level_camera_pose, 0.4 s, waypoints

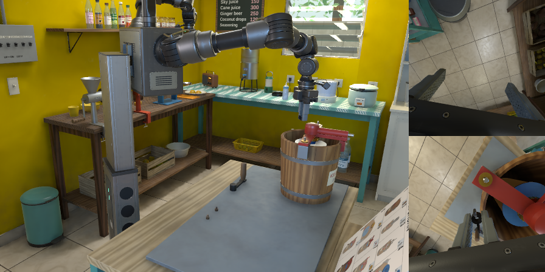R 415 341 1368, 0 100 1, 30 1 -96, 18. L -93 113 2139, 0 100 0, -45 0 89, 110. Base. Camera 640, 0 30 95, 100 -1 0
R604585592500600501530501404018 L477528785500600500455500589110 B500500500

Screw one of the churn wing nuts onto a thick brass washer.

R618581590500600500530500404000
